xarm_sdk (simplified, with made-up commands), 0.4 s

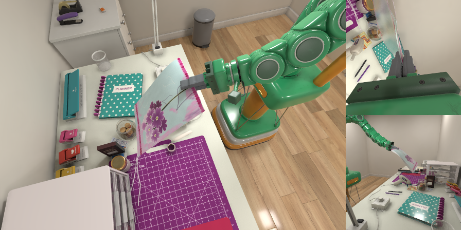R 635 167 380, 90 -24 -37, 36 -9 93, 7. Camera 731 453 786, -7 -44 -89, -96 26 -5
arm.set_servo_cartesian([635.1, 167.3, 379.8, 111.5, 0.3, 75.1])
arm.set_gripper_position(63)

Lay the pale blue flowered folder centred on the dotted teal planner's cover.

arm.set_servo_cartesian([690.0, 79.0, 374.7, 111.7, 0.4, 70.7])
arm.set_gripper_position(3)
